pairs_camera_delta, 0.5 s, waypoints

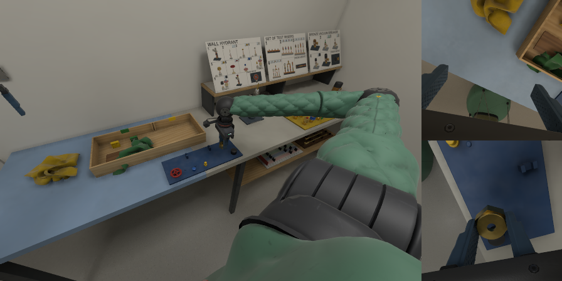R 63 18 793, 0 75 66, -37 -61 70, 35. L -654 -67 472, 0 75 66, 74 -44 51, 110. Head -42 41. Camera 1411, 0 -75 -66

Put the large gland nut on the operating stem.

R: position x=+85 y=-150 z=+48 rotation rx=+0.2 ry=-15.9 rz=-13.5 grip=-10 | L: position x=+0 y=+0 z=+1 rotation rx=+0.0 ry=+0.0 rz=+0.1
